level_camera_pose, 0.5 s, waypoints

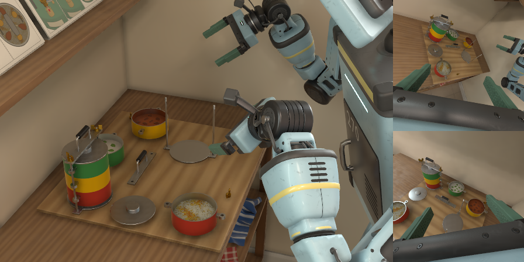R 50 695 1582, -84 54 -7, -28 -33 90, 110. L 78 637 1037, -37 55 74, 68 -39 63, 110. Base. Camera 1074, 0 53 85, 100 0 0
R512674646416554493472467590110 L520659509463555574568461563110 B500500500

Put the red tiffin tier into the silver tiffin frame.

R513673646 L520659509462555575568462563110 B532495503
